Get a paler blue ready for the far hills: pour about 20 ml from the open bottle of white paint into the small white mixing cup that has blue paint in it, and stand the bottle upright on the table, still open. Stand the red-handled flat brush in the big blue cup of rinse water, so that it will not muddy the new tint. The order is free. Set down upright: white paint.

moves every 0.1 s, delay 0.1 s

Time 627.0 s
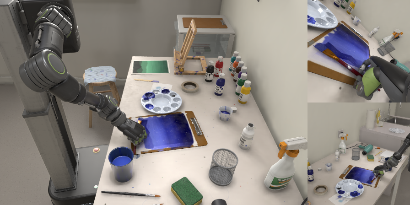C537 R477680426500600500598500481001t518537596i523559596m507550562r488547557l475544552e427572390

R500478494496501502500t502506498i500495497m500501499r500501498l500501499
R497473487493503503500
R495469477490505505500
R493467470487507506500
R492466466484507507500
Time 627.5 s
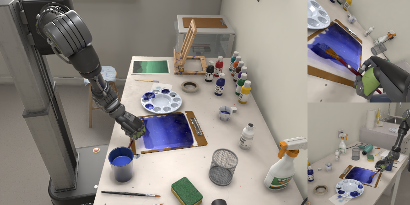C537 R476667417493599487597503475002t519537596i522559596m507551561r488548555l475545551e444549401

R491466464483508508500
R491466464483508509500
R491466464483508509500e505466532
R492466464482507509500e503471532
R492467465483507509500
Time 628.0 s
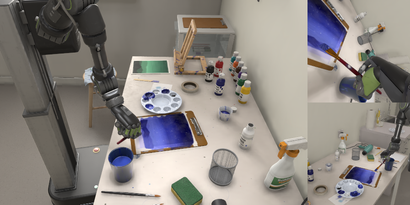C537 R471649397477589461592507460002t519537596i522559596m507551561r488548555l475545551e447529417

R491467467483508508500
R490467469483508508500
R488468472483508508500
R486468473483508509500e506493528
R484469476483507509500
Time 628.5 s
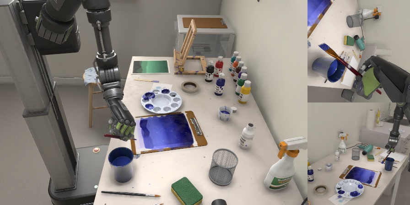C537 R465632380458570442584505446002t519537596i522559596m507551561r488548555l475545551e450521434

R484470479483507508500
R485474483485507507500
R487478486487506506500
R490484491491504504500
R493490495494503503500
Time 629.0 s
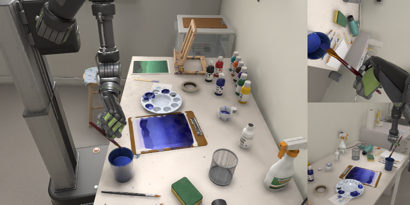C537 R458619371445549433578501437002t519537596i522559596m507551561r488548555l475545551e452521442

R496494498
hold
hold
hold
hold
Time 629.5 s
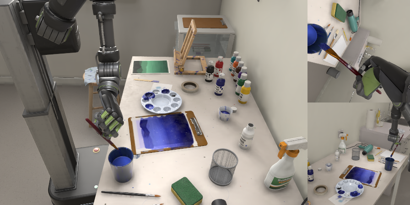C537 R457618371443547432577500436002t519537596i522559596m507551561r488548555l475545551e452521443

hold
R499500501t501507496l500501500
hold
hold
hold
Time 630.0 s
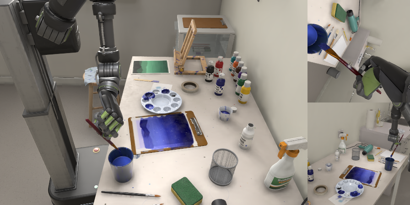C537 R457618371443547432577500436001t519538596i522560596m507551561r488548555l474546551e453521443

R499503501500500499500
R499508501501500498500
R499516500503500497500
R500523500504501496500
R501531502503501496500
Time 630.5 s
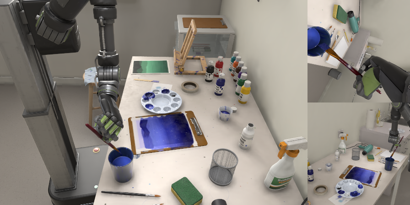C537 R457624371445551434576499435001t519538596i522560596m507551561r488548555l474546551e455525439

R502537504502500497500e517527478
R503540506502500498500
R503539506
R503533505
R502526505
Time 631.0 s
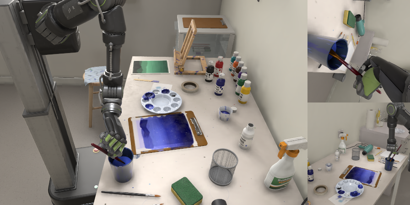C537 R458644372446554436576499435001t519538596i522560596m507551561r488548555l474546551e464541430

R501518504
R500512503
R501507502
R500504502
R500501501
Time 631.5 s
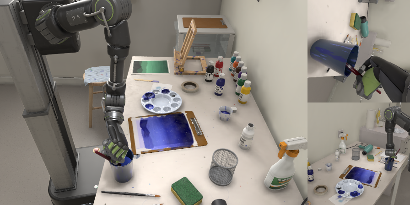C537 R459650374446555436576499435001t519538596i522560596m507551561r488548555l474546551e466547429

hold
hold
hold
Rt501503499i501497499
Rt500499500i500499500
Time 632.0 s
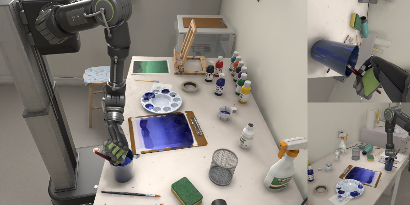C537 R459650374446555436576499435001t519538596i522560597m507551561r488548555l474546551e466547429

Ri500501500
Rt500498500i499502500
Ri499503500
Rt500497500
Rt500492501i499510501m500499503r500500501l500499502
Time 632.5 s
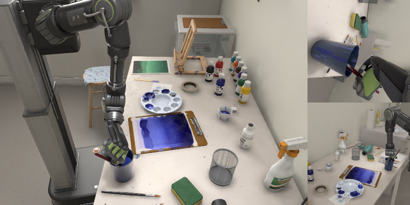C537 R459650374446555436576499435006t519535596i521563597m507551561r488548555l474546551e466547429

Rt500488502i498514501m500499506r500499505l501498503
Rm500499506r500500504l500499504
Rt499495501m500500505r500500502
Rt500499499m500500504r500500502l500500502
Rt500500499r500500502
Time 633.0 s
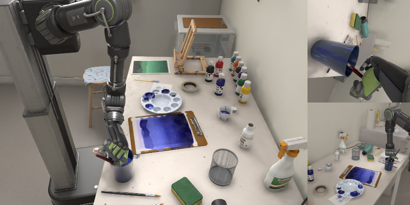C537 R459650374446555436576499435023t518524598i520576598m507549569r488547560l474544555e466547429

R501498502l500500501
R502495504r500499503l500500502
R505489508
R509483512
R512477516
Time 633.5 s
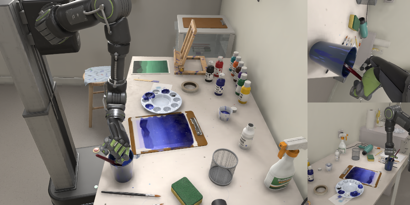C537 R461647376446555436576499435023t519524597i519577598m507549570r488546563l474544557e465543431

R515472520
R515471520
R514474519e487477508
R511480514
R507486509
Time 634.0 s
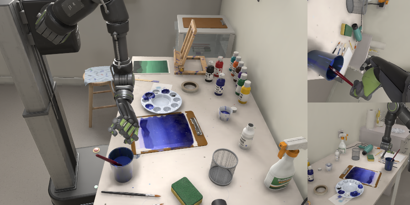C537 R468634385446555436576499435023t519524597i519577598m507549570r488546563l474544557e460531437

R504492506
hold
hold
hold
hold
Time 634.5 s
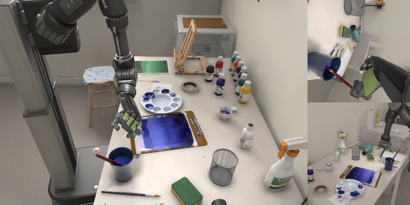C537 R470632386446555436576499435023t519524597i519577598m507549570r488546563l474544557e459529437

hold
hold
hold
hold
hold
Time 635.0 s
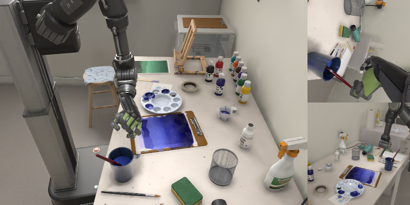C537 R469632386446555436576499435023t519524597i519577598m507549570r488546563l474544557e459529437

hold
hold
hold
hold
hold
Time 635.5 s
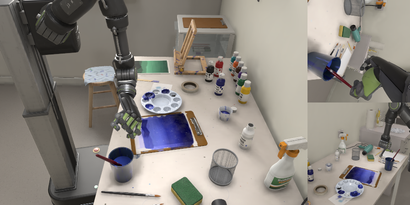C537 R469632386446555436576499435023t519524597i519577598m507549570r488546563l474544557e459529437

hold
hold
hold
hold
hold
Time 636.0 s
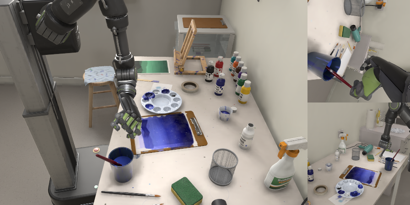C537 R469632386446555436576499435023t519524597i519577598m507549570r488546563l474544557e459529437

done
